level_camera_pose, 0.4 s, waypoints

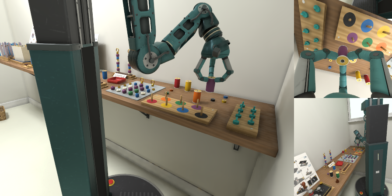R 250 156 599, 6 100 3, -66 1 75, 26, tips 0 -22 135, 18 10 136, -18 10 135. Base. Camera 278, 1 36 93, 100 -3 0
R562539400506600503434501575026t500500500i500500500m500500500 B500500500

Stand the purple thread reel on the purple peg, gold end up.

R552544399504600504426500567011t500505498i491495494m509496496
